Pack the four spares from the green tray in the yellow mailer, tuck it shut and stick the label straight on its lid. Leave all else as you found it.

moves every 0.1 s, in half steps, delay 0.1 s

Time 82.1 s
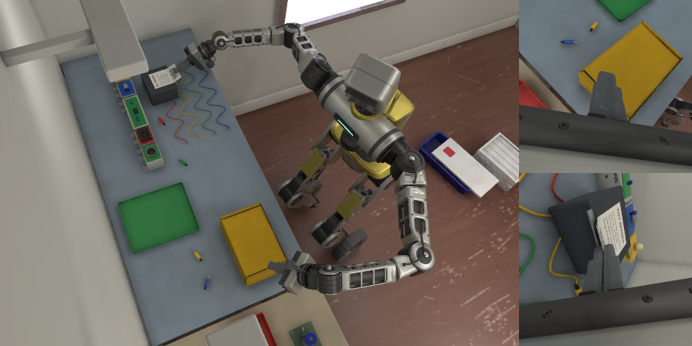C561 R439869563419544461460410481000e555843593 L529841361434565538550500586000e632821361

hold
hold
hold
R500498500
R502486501
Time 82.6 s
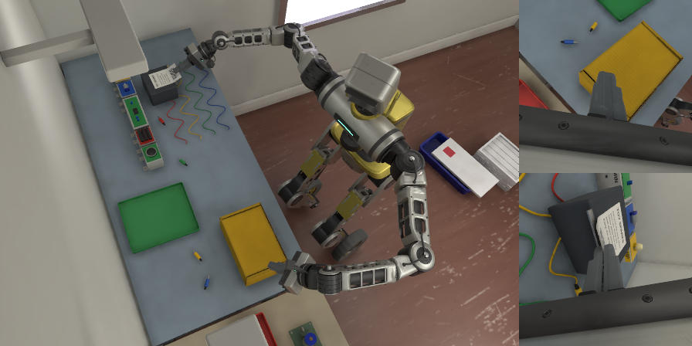C561 R439869563419544461460410481000e555842593 L529841361434565538550500586000e632821361

R503472503
R507464504
R507460504
R509456505e507494504
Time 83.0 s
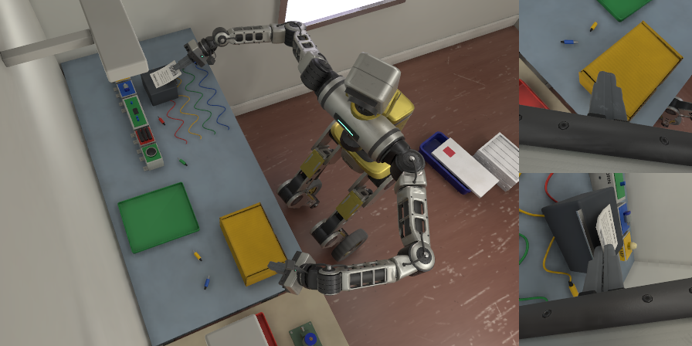C561 R440863564419544461460410481000e556841594 L529841361434565538550500586000e632821361

R511450505e510498503
R515444507
R514444509
R513454506
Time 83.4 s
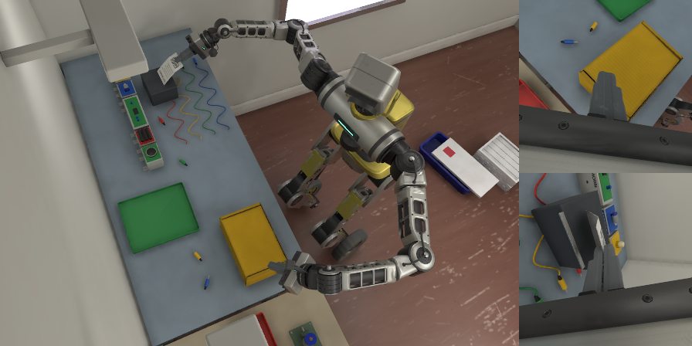C561 R443853565419544461460410481000e558839595 L529841361434565538550500586000e632821361

R509464505
R505480504
hold
hold
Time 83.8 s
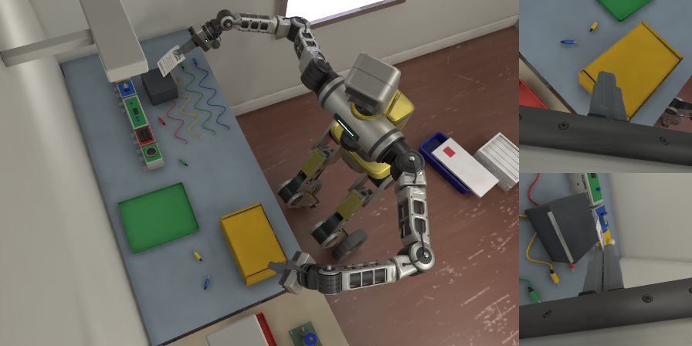C561 R445845566419544461460410481000e559837595 L529841361434565538550500586000e632821361

hold
R506498479
R512498455e504498501
R517496430e501492502
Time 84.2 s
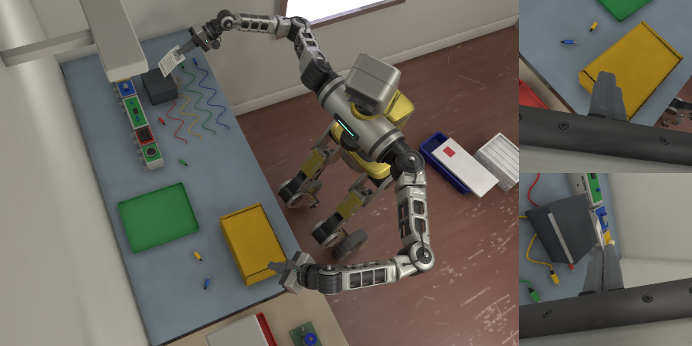C561 R445845564419544461460410481000e559837596 L529841361434565538550500586000e632821361

R523494413e498492501
R526492401e489488501
R527492397e480490498
R527496397e468492494
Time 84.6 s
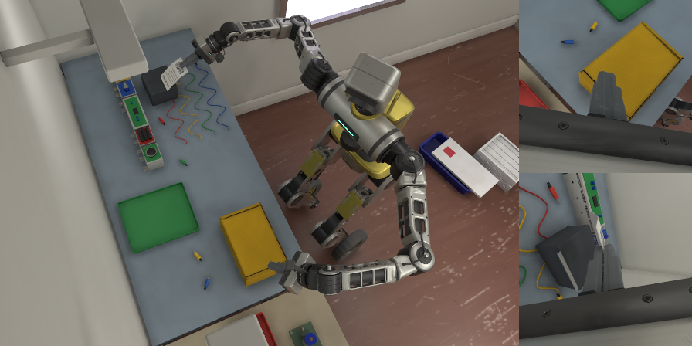C561 R449843546419544461460410480000e558835596 L529841361434565538550500586000e632821361

R525492399e459494492
R527494399e451490489
R527492397e440486484
R527492397498502499500e429478478
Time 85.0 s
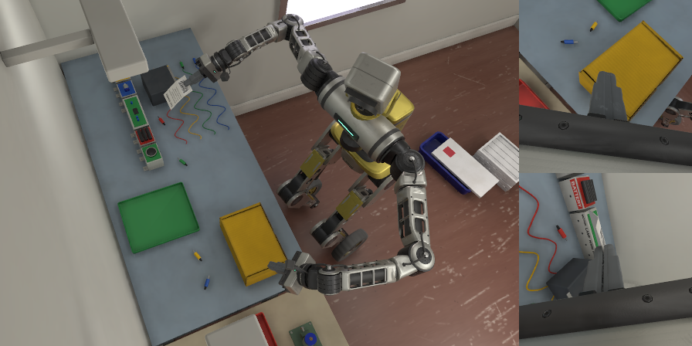C561 R455842524419544461460410480000e550833594 L529841361434565538550500586000e632821361

R525492399e421466472
R527494399
R530496401
R533498399
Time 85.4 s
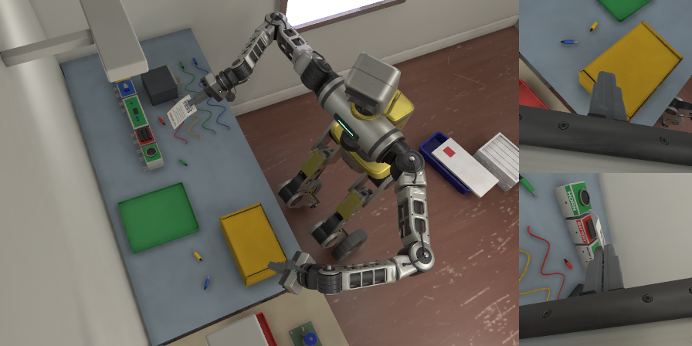C561 R460840502419544462460410481000e533826589 L529841361434565538550500586000e632821361

R535498400
R538500403
R542500404500502500500e423434397
R546502405e433436385
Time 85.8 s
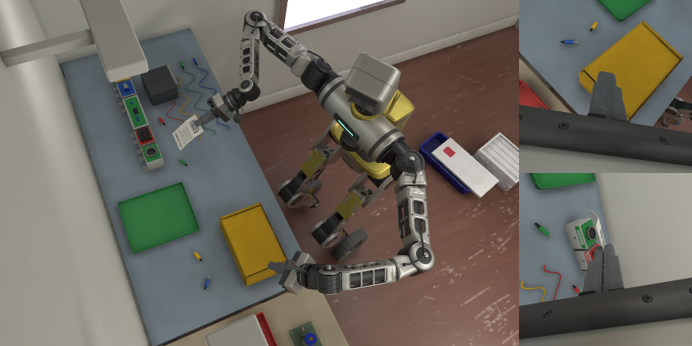C561 R469840477419544462460410481000e510808567 L529841361434565538550500586000e632821361

R548502406e445446379
R550506406e457460374
R553506408e469468369
R557508411e481478371
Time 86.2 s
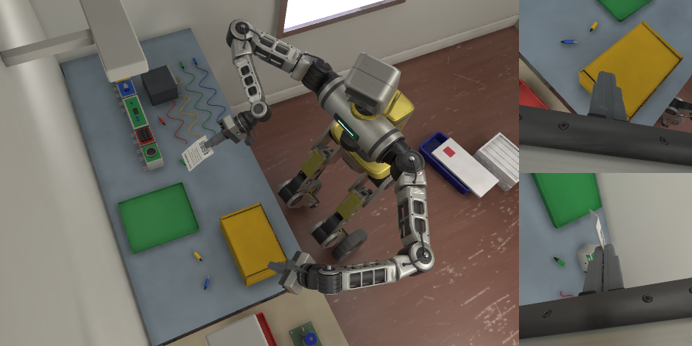C561 R479841457418544463460410482000e499799540 L529841361434565538550500586000e632821361

R559510411e491488374
R560512414500500500500e503494373
R562512414e512500378
R562512414e521504385
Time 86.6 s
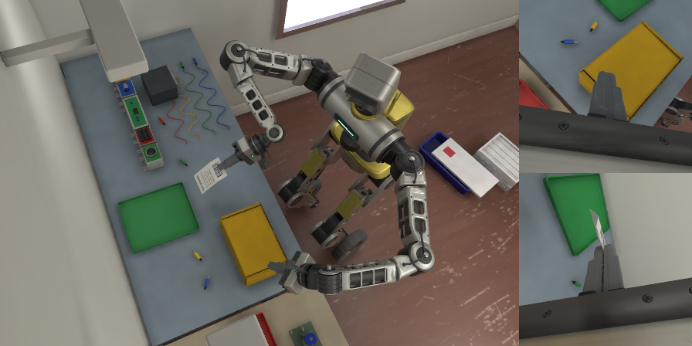C561 R491843438418544463460410482000e499797512 L529841361434565538550500586000e632821361

R563512417e530508390
R563512417500500500500e539506395
R564512415e552492399
R561512416500500500500e561494404
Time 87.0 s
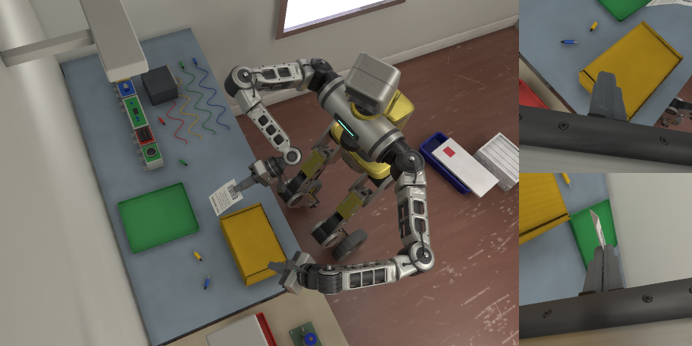C561 R503845421418544463460410482000e504798494 L529841361434565538550500586000e632821361

R561512416
R560512420
R556510425
R543508442
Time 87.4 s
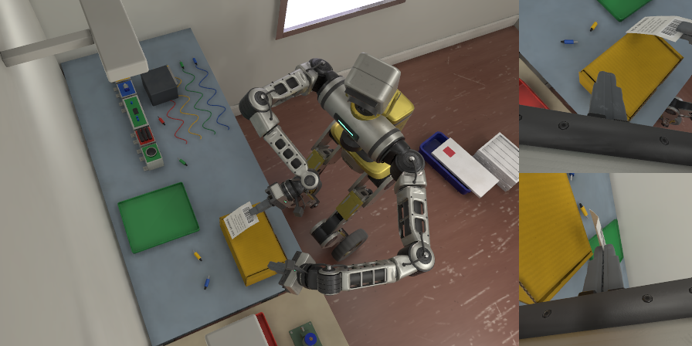C561 R516848403418544464460410482000e517800475 L529841361434565538550500586000e632821361

R531506461
R515502479
R504500493
hold
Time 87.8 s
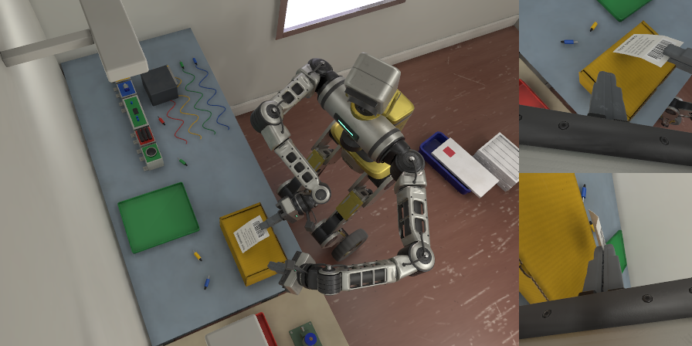C561 R523849394418544464460410482000e525802467 L529841361434565538550500586000e632821361

hold
hold
R498516499500502500500 L489508507500504500500
R496532499 L476520518500506500500
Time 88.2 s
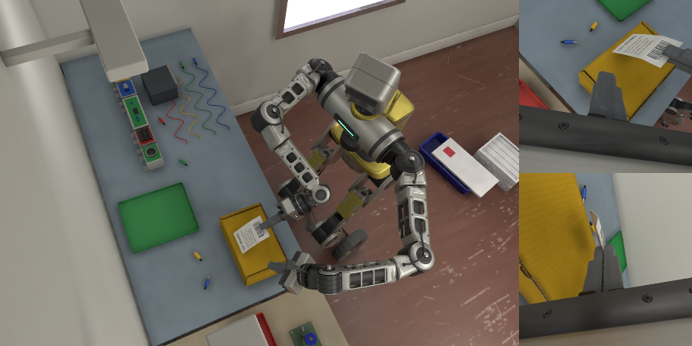C561 R523850393418544463460410482000e525803467 L529841361434565539550500586000e631821361

R502536501 L463532526500508500500
R509530505499500502500 L455540532499512502500
R513526506 L452542535499514502500
R513528506 L455540532500512500500
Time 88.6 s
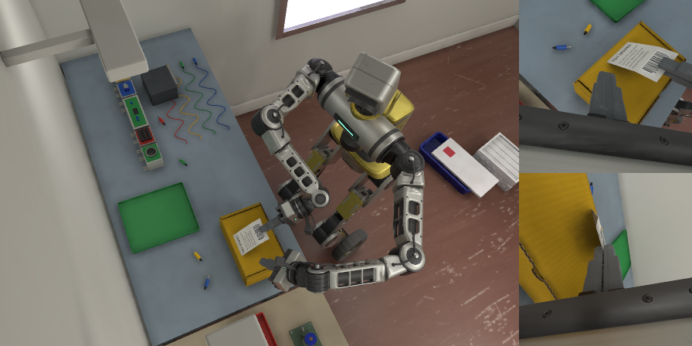C561 R523856394418544464460410483000e526806465 L522847366437564543556500583000e625824362

R513528506 L465532525500508500500
R511530505 L475522520500506500500
R507528504 L482520524
R506526502 L486524533
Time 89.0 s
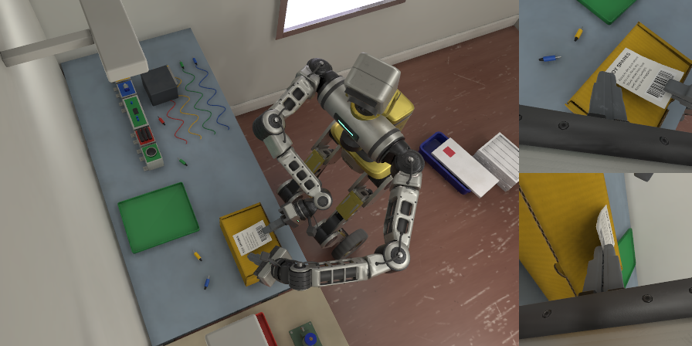C561 R526862395417543464460410482000e527810464 L514854372440564547562500579000e616827364

R504516501 L485532543
L482536551
R500500500 L483540549
L488540538e493512504
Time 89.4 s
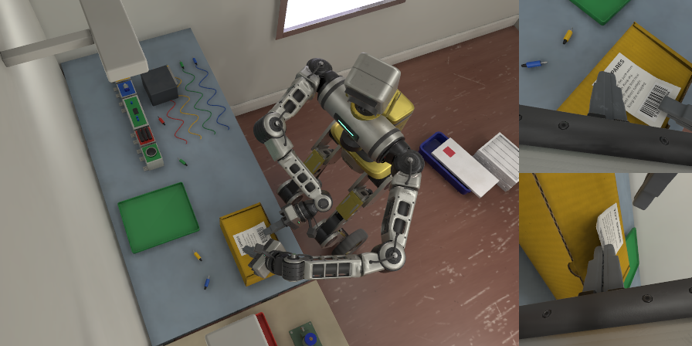C561 R527866395417543464460410483000e527812463 L510861381440564547562500578000e615830365

L494536521e497510503
R500500500500500500513 L498530508e501510502
L500518500
hold
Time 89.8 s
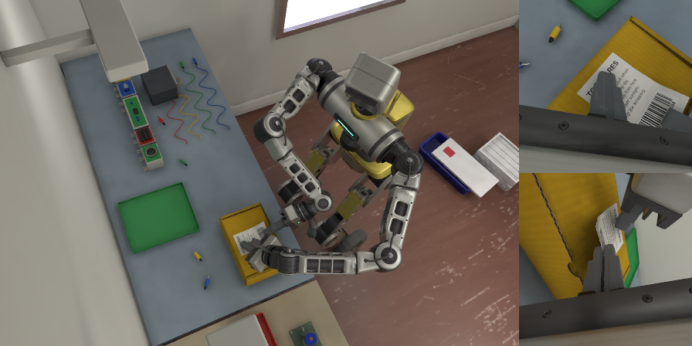C561 R527866395417543464460410483013e527812463 L509868386440564547562500578000e614832366

hold
hold
R502500501
R504498501
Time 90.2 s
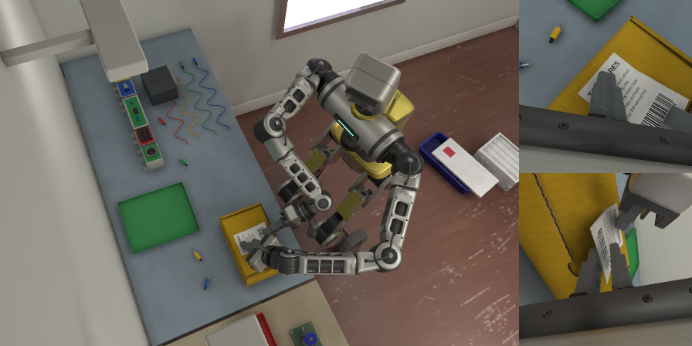C561 R527866395417543464460410483013e527812463 L509868386439564548562500578000e614833366

hold
hold
hold
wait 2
R498500499
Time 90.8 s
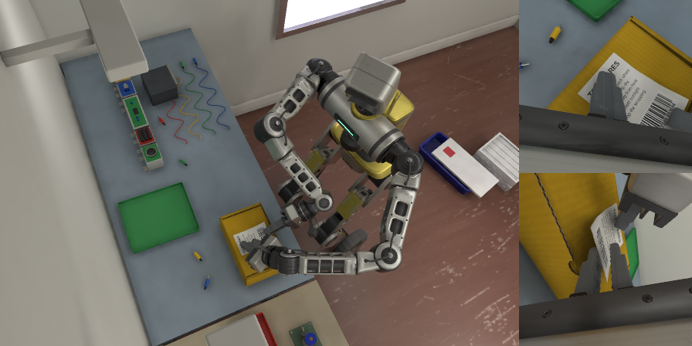C561 R527866396417543464460410483013e528812463 L509868386439564548562500578000e614833366

hold
hold
hold
R502500501
R506496502
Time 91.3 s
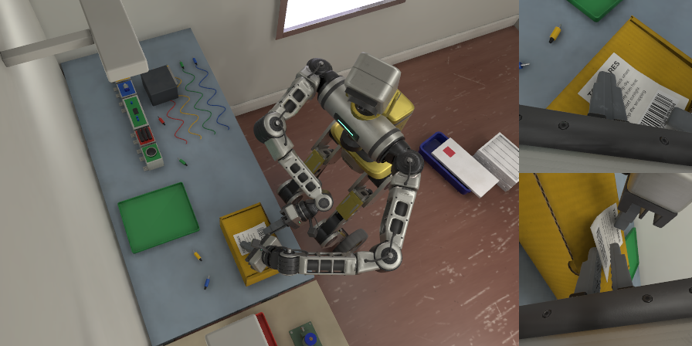C561 R527866396417543464460410483013e528812463 L509868386439564548562500578000e614833366

R519490508
R529484515
R534476525
R531466537500500500507 L502506501
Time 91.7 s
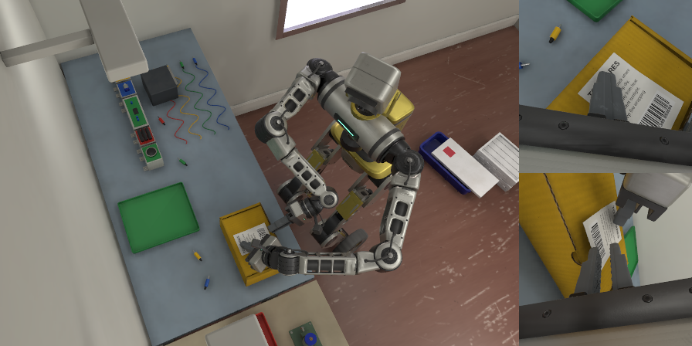C561 R533862399418543464460410483013e529810463 L509868386439564548562500578000e614833366

R523454555e496444513 L508494502
R516444570500502500533e502410521 L517480507
R510438576500502500500e508394530 L535482515
R503442572500500500520e512396537 L550500522
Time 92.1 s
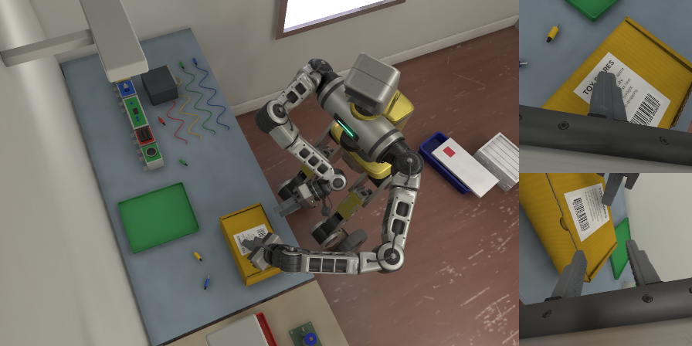C561 R537852411417543464460410483053e528799465 L511865388440564547562500578000e615832365

R499454556e514416536 L537518516
R498470539e515442527 L515526507
R499486518e510470514 L502518501
R498496506
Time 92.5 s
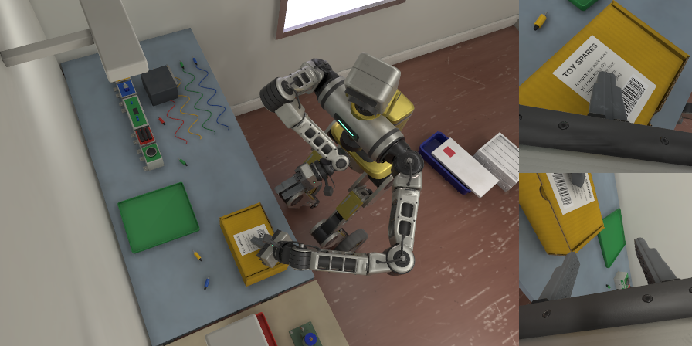C561 R537843422418543463461410483070e531781473 L517868390439564547562500579000e623832363

hold
L500506500
L500494500
L506478502
L526472512
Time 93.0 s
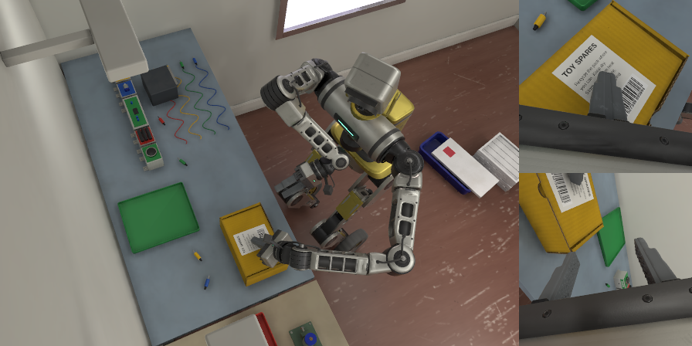C561 R537843422418543464460410483070e531780473 L518867390440564548562500578000e623831363

L544482520
L540504519
L526520512
L511526505
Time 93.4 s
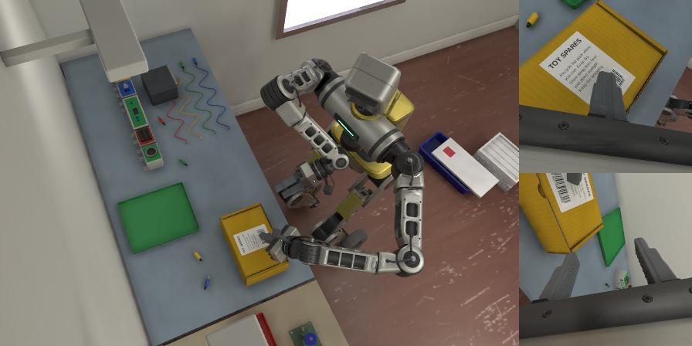C561 R537843422418543464460410483070e531780473 L525866394440564547562500579000e631830362

L504526501
L500516500
L500508500500500500500
hold
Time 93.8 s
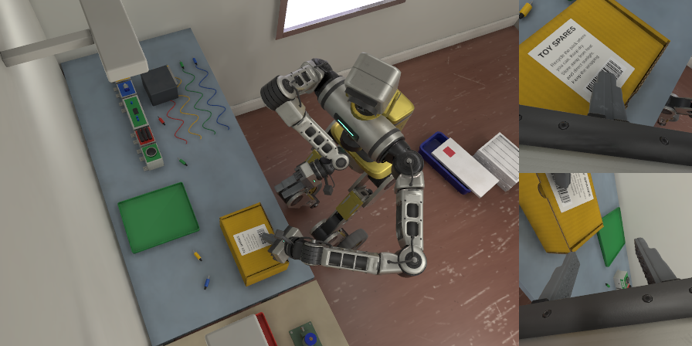C561 R537843422417543464460410483070e531780473 L526869394439564547562500578000e631832362

hold
L501492498
L504472495
L513450477
L526442458500500500530
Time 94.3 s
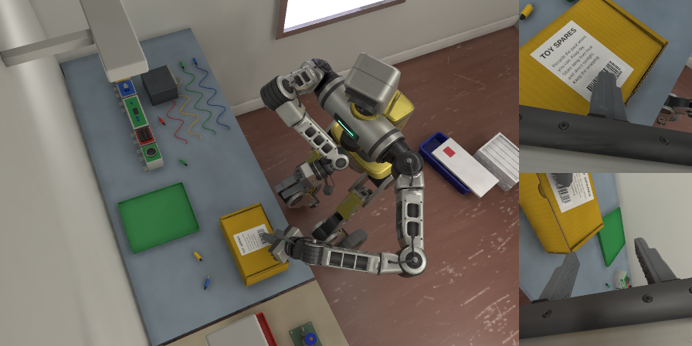C561 R537843422418543464460410483070e531780473 L527866393440564547562500578000e632831362

L534438443
L537434440500500500540
L537438442500500500528
L533444445500500500530
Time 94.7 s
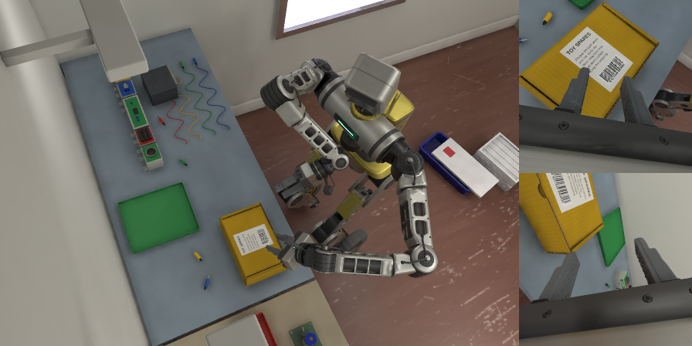C561 R537843422418543464460410483070e531780473 L533853382439564547562500579040e638826361

L526456458
L517470472
L509486486
hold
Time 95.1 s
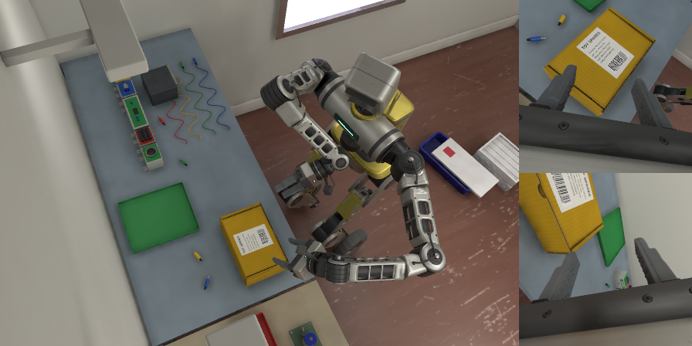C561 R537843422418543464460410483070e531780473 L539843373439564547562500579070e641823361

hold
hold
hold
hold
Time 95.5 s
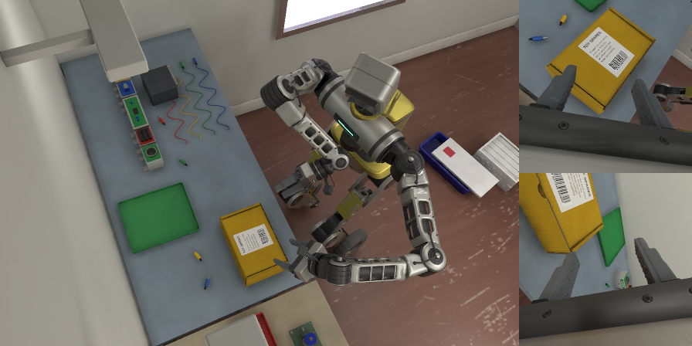C561 R537843422418543464460410483070e531780473 L539842372439564547562500579070e641822361

hold
hold
hold
hold
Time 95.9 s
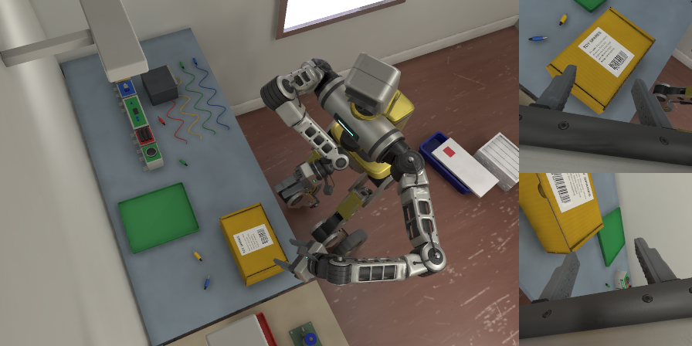C561 R537843422418543464460410483070e531780473 L539842372439564547562500579070e641823361

done
